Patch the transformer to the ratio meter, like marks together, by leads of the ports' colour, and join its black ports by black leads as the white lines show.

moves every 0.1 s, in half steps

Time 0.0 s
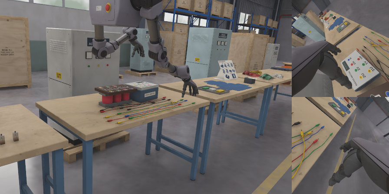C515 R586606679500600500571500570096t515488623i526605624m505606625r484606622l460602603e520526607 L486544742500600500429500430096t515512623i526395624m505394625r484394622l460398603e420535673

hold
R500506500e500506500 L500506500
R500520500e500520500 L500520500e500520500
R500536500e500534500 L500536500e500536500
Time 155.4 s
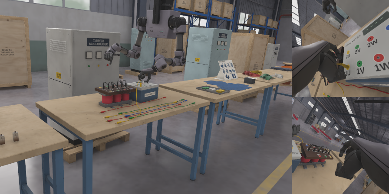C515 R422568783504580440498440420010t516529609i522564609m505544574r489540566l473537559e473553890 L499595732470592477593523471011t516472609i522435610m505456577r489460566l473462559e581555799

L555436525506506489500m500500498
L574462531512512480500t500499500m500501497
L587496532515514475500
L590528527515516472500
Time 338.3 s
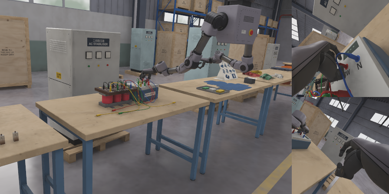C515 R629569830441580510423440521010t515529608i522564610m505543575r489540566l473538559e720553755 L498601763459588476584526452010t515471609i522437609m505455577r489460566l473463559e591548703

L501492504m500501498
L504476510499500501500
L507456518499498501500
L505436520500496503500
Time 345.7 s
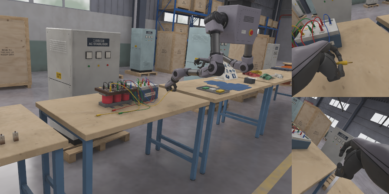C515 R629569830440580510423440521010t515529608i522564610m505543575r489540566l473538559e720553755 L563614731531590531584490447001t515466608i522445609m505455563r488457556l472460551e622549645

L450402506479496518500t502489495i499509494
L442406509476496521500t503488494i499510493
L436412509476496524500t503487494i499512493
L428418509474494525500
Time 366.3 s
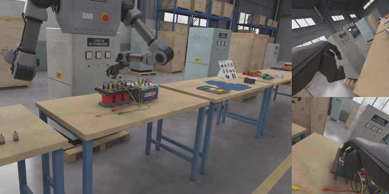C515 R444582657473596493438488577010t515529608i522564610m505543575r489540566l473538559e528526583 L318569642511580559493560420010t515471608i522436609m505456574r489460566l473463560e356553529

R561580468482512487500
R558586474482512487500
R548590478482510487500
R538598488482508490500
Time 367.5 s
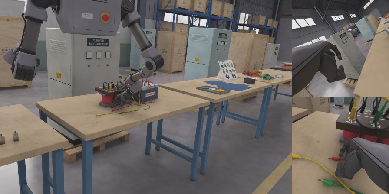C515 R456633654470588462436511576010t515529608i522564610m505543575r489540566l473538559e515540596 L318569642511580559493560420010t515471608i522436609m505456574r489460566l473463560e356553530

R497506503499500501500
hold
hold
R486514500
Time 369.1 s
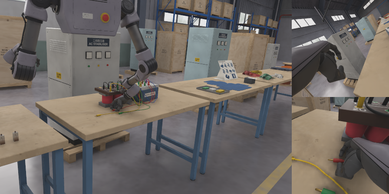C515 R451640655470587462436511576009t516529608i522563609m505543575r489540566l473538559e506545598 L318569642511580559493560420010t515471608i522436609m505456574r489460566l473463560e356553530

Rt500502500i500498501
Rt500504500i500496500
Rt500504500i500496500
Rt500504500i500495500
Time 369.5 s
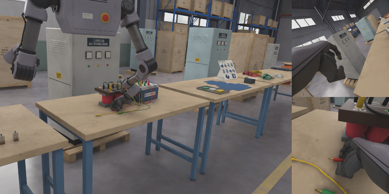C515 R451640655470587462436511576005t516532608i522560609m505543575r489540566l473538559e506545598 L318569642511580559493560420010t515471608i522436609m505456574r489460566l473463560e356553530

Ri499496500
Ri499496500
Rt499500500i500499500
Rt500506498i499494497m500500498r500500498l500500499
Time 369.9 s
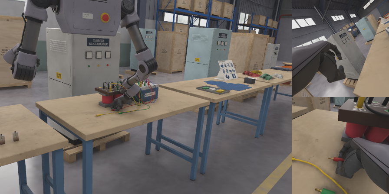C515 R451640655470587462436511576002t516533608i522557609m505543575r489540566l473538559e506545598 L318569642511580559493560420010t515471608i522436609m505456574r489460566l473463560e356553530

Rt501512495i499489494m500500497r500500497l500500497
Rt501514493i499487492m500500497r500500497
R500500500t501513494m500500497r500500497
R500496500i499488493m500500497r500500497l500500498
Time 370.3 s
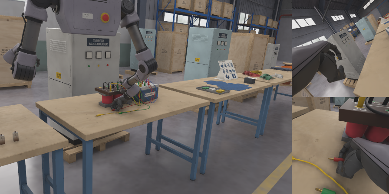C515 R451640655470587462436511576000t515535607i522555608m505543572r489540563l473538556e506545598 L318569642511580559493560420010t515471608i522436609m505456574r489460566l473463560e356553529

R500488500m500500497r500500497l500500498
R501480501t502510496i499491495m500500497r500500497l500500498
R500480500t503506498i500494498m500500497r500501497l500501498
R500488500m500500497r500501497l500501498
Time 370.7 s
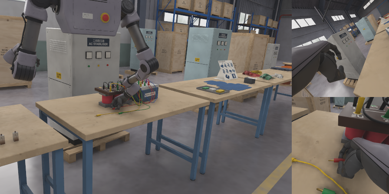C515 R451637655470587462436511576000t513535608i522555608m505543568r489540559l473538554e508544597 L318569642511580559493560420010t515471608i522436609m505456574r489460566l473463560e356553530

Rm500500497l500501498
Rm500500497r500501498l500501498
hold
R504496496m500501499r500502499l500501499
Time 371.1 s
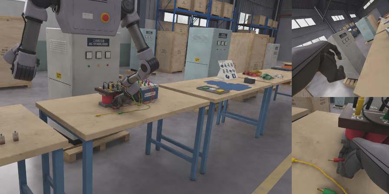C515 R451636655470587462436511576000t514535608i522555610m505543564r488542556l472539551e508544596 L318569642511580559493560420010t515471608i522436609m505456574r489460566l473463560e356553530

R516484488
R524468482
R524448485503502497500
R517428492506506492500
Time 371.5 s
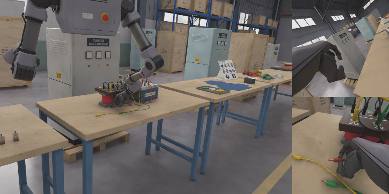C515 R455629652470588463437511577000t514535608i522555610m505544563r488543556l472540551e516539593 L318569642511580559493560420010t515471608i522436609m505456574r489460566l473463560e356553530

R510416502510512482500t502508497i499493496m500501499
R503410511516516473500t502509496i499491495
R497412520519518471500t502511495i499490494
R494414528522520468500t503512494i499489493
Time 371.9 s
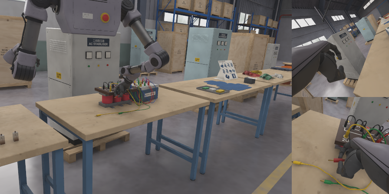C515 R457611655483595474447513584000t514535608i522555609m505545562r488543556l472540551e521533584 L318569642511580559493560420010t515471608i522436609m505456574r489460566l473463560e356553529

R494418534520522466500t504513493i499488492
R491422537520522466500t504514493
R489428544522520468500
R488430548519520468500
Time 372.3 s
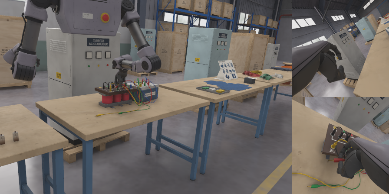C515 R456594663504600491464510593000t513535608i522554609m505545562r488543556l472540551e507541577 L318569642511580559493560420010t515471608i522436609m505456574r489460566l473463560e356553529

R486432552519520468500
R484438555520518466500
R482442559519518465500
R482446565517520466500
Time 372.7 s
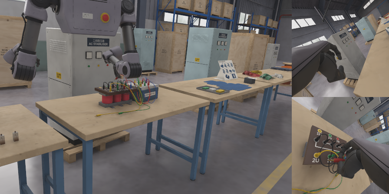C515 R454580675527596503479503598000t513535608i522554609m505545562r488543556l472540551e481551580 L318569642511580559493560420010t515471608i522436609m505456574r489460566l473463560e356553530

R480448572520520466500
R478456575520520466500
R475460583519520468500
R475464592519518468500
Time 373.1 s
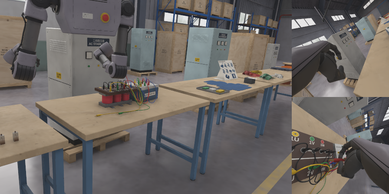C515 R451570692549586510494492600000t513535608i522554609m505545562r488543556l472540551e461555594 L318569642511580559493560420010t515471608i522436609m505456574r489460566l473463560e357553529

R476472596520518466500t504510495i499491494
R476480599519518468500t504511495i499490494
R477488603519518471500t504508496i500493496
R482506590516514476500
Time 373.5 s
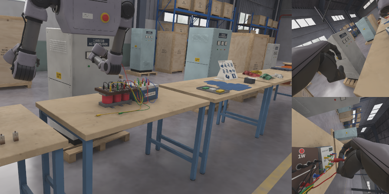C515 R446565713570570512504479598000t514535608i522555609m505545562r488543556l472540551e451553616 L318569642511580559493560420010t515471608i522436609m505456574r489460566l473463560e357553530

R488544559510508485500t503510495i499491495
R495578527t503511495i499490494
R500596506501500499500t503513494i499489493
R500594500t504514493i499488492
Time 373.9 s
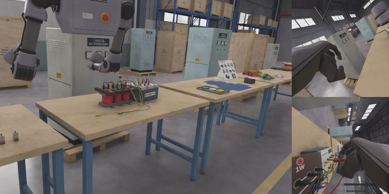C515 R445578722576564512507474596000t514535608i522555609m505545562r488543556l472540551e449551623 L318569642511580559493560420010t515471608i522436609m505456574r489460566l473463560e356553529

R499584499
R500566500
R501548499
R501534499t504513494i499489493
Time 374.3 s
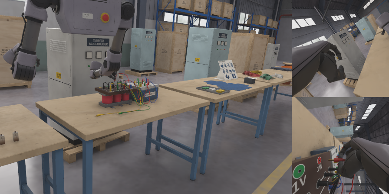C515 R445593722576564512507474596000t514535608i522555609m505545562r488543556l472540551e449550625 L318569642511580559493560420010t515471608i522436609m505456574r489460566l473463560e356553530

R500516500t503508496i499492496
Rt503506497i500495497
hold
hold
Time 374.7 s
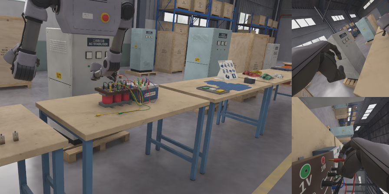C515 R445595722575564512507474596001t514535608i522555609m505545562r488543556l472540551e449550625 L318569642511580559493560420010t515471608i522436609m505456574r489460566l473463560e356553530

hold
hold
R496512496
R492522494
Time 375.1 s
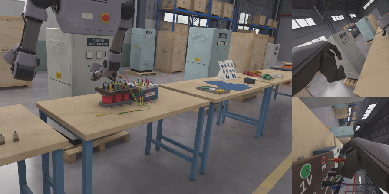C515 R445596721575565512507474596001t515535608i522555609m505545562r488543556l472540551e448550625 L318569642511580559493560420010t515471608i522436609m505456574r489460566l473463560e356553529

R494518497
R500508503
R504504504
R504504501
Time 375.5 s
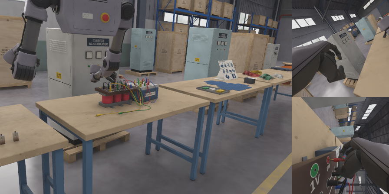C515 R444599721575564512507474596001t515535608i522555609m505545562r488543556l472540551e448549626 L318569642511580559493560420010t515471608i522436609m505456574r489460566l473463560e356553530

R504504501
hold
R500502500
R496504499
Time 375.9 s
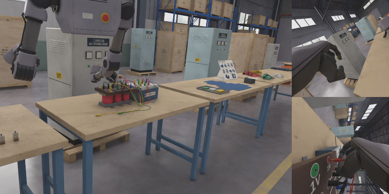C515 R445599722575565512507474596001t515535608i522555609m505545562r488543556l472540551e448549626 L318569642511580559493560420010t515471608i522436609m505456574r489460566l473463560e356553530

R492504497
R489502497
hold
Rt502507497i499493497
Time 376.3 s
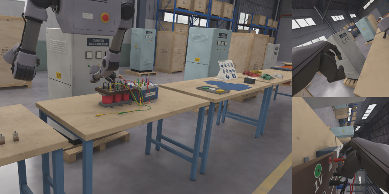C515 R443600721575564513507474596001t514535608i522555609m505545562r488543556l472540551e447549626 L318569642511580559493560420010t515471608i522436609m505456574r489460566l473463560e356553530

Rt502509496i499492496
Rt503510495i499491495
R499500499t503508496i500493496
R496500499500500503500
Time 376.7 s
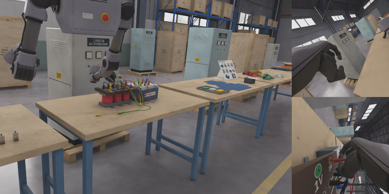C515 R443600721575565512507474596000t514535608i522555609m505545562r488543556l472540551e447549626 L318569642511580559493560420010t515471608i522436609m505456574r489460566l473463560e356553530

R492500497500500506500
R492500497500500508500t503509496i499492496
R493502496501500510500t503511495i499490495
R497504497501500513500t503513494i499488493
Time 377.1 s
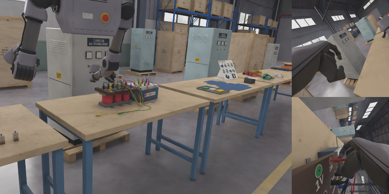C515 R442600721572569513508474596001t514535608i522555610m505545562r488543556l472540551e447550625 L318569642511580559493560420010t515471608i522436609m505456574r489460566l473463560e356553530

R499506499501502518500t504515493i499486491
R500506500502502523500t505517491i499484489
R501508499502502528500t506518490i499482488
R501508499502502531500
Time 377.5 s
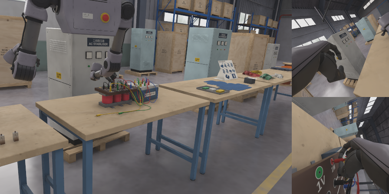C515 R442601721560579513514474596000t512535608i522555610m505545562r488543556l472540551e450551622 L318569642511580559493560420010t515471608i522436609m505456574r489460566l473463560e356553530

R503506500502502534500t506518490
R500504500502502537500t507519490
R499504499502502534500
R497508497502502523500
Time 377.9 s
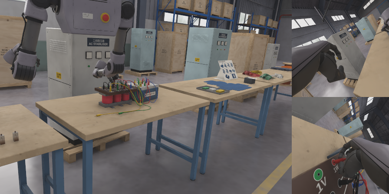C515 R442602721541590514520476595000t510536608i522555610m505545562r488543556l472540551e456553619 L318569642511580559493560420010t515471608i522436609m505456574r489460566l473463560e356553530

R496514496
R496520496
R496524496499500501500
R497532491
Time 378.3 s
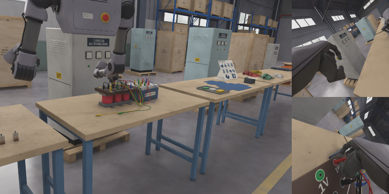C515 R441604721536592515522476595000t509536608i522555610m505545561r488543556l472540551e457553619 L318569642511580559493560421010t515471608i522436609m505456574r489460566l473463560e356553530

R499532490
hold
R499524490
hold
R499524490
R499522490t509518491
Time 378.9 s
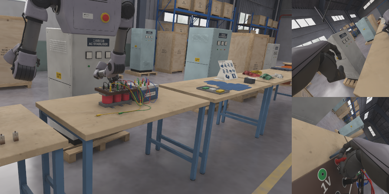C515 R441605721536592515522476594000t509537607i522555610m505546561r488543555l472540551e456553619 L318569642511580559493560421010t515471608i522436609m505456574r489460566l473463560e356553530

R501512496t508512494i499487491m500500502r500499502l500499502
R503502500t507501499i500499497m500499506r500499505l501498505
R503500503t505494501i501507499m500498508r500497508l501498507
R501498501t506492501i501509499m500498513r500499507
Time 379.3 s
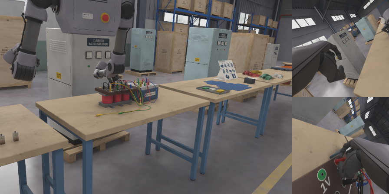C515 R441604721535593514522477595001t513535608i522557609m505544564r488542560l473538556e457553619 L318569642511580559493560420010t515471608i522436609m505456574r489460566l473463560e356553529

R493486498t504493501i501509501m500500512r500499507l500500504
R482468495501500499500t502496500i500504500m500501511r500499507l500500502
R472444497t500499500i500500501m500502509r500499503
R466426494497496500500i500499500m500501503r500500499
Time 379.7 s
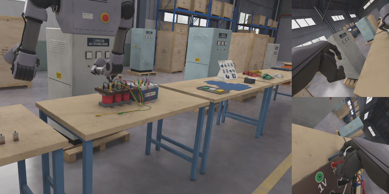C515 R437597720536592515522476594011t516528608i522565609m505544578r489540568l473538560e454553618 L318569642511580559493560420010t515471608i522436609m505456574r489460566l473463560e356553530

R463422488489488505500m500500498r500500498
R468432487481478510500t500501500m500500496
R471462487479468512500
R473492487480460514500
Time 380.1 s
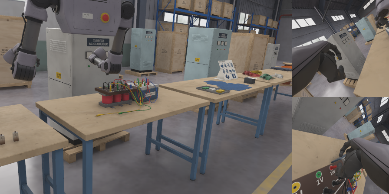C515 R429584717526596508504490599010t515529608i522564610m505544575r489540566l473538560e451552617 L318569642511580559493560420010t515471608i522436609m505456574r489460566l473463560e356553530

R473510487483458514500
R469516488484456515500
R466514488487454518500
R466512485490454518500
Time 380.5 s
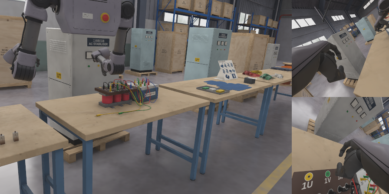C515 R421587714512599505472499596010t515529608i522564610m505544575r489540566l473538560e456553617 L318569642511580559493560420010t515471608i522436609m505456574r489460566l473463560e356553529

R464510482494454520500
R461506482498454521500
R461500480501456521500
R461496477502456523500
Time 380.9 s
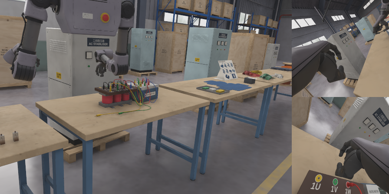C515 R412588710496600505442494581010t515529608i522564610m505544575r489540566l473538560e462554616 L318569642511580559493560420010t515471608i522436609m505456574r489460566l473463560e356553529

R459490475505456526500
R459484472508458526500
R459478470509460527500
R461474468512460527500
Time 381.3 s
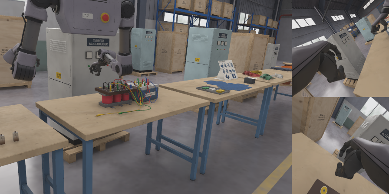C515 R402583704476597508422476558010t515529608i522564610m505544575r489540566l473538560e469554616 L318569642511580559493560420010t515471608i522436609m505456574r489460566l473463560e356553530

R461468465515462530500
R462462464515464533500
R467458463515468533500
R471456464516472531500
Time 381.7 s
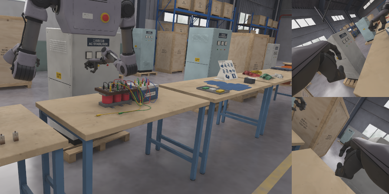C515 R394576697455589510418455536010t515529608i522564610m505544575r489540566l473538560e477553616 L318569642511580559493560420010t515471608i522436609m505456574r489460566l473463560e356553530

R475460468512478527500
R482468476510484521500
R492480486505490514500
R497494494
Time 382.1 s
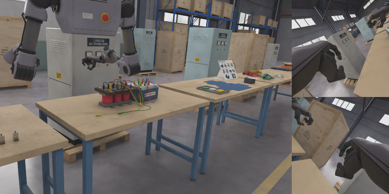C515 R390568691441580511423440521010t515529608i522564610m505544575r489540566l473538560e481553616 L318569642511580559493560420010t515471608i522436609m505456574r489460566l473463560e356553530

hold
hold
hold
hold
B497503500
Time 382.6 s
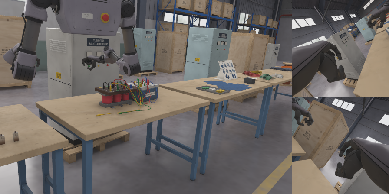C515 R390568691440580510423440521010t515529608i522564610m505544575r489540566l473538560e481553616 L318569642511580559493560420010t515471608i522436609m505456574r489460566l473463560e356553530

B488509500
B476518500
B466526499
B458532499
